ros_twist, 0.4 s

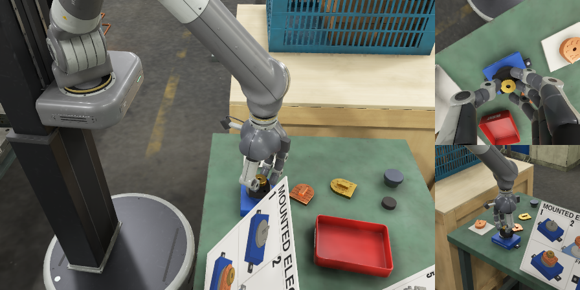R 533 -164 908, 1 3 -100, 43 90 3, 26, tips 0 -24 175, 30 14 175, 0 25 178, -30 14 175. Base. Camera 536 -818 1586, -12 74 -66, 99 14 -2

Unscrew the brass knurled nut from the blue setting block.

twist: {linear: {x: -0.004, y: 0.000, z: -0.001}, angular: {x: 0.02, y: -0.01, z: 2.08}}
gripper: {position: 0.010}
thumb: {thumb_x: 0.000, thumb_y: 0.003, thumb_z: 0.000}
index: {index_x: 0.000, index_y: -0.005, index_z: 0.000}
middle: {middle_x: 0.000, middle_y: -0.004, middle_z: 0.000}
ring: {ring_x: 0.000, ring_y: -0.005, ring_z: 0.000}
cmd_vel: {linear: {x: 0.000, y: 0.000}, angular: {z: 0.000}}
